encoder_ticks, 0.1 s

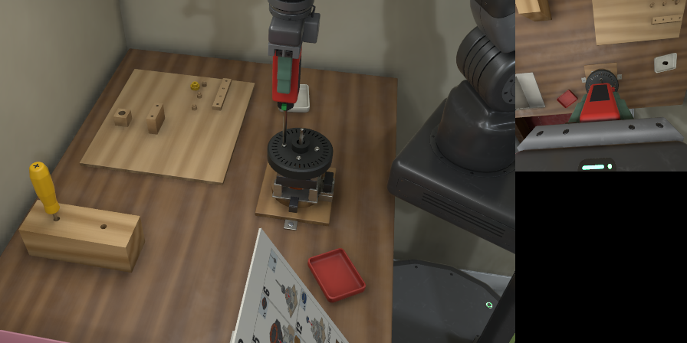R joints -50 15 104 0 60 24, 341 226 1072, 1 0 -100, 43 -90 0, 42. Torso joints 507. Camera -86 896 1633, 42 -58 -70, -81 -59 1
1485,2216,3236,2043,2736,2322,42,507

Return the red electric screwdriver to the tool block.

1482,2215,3181,2047,2796,2330,33,509
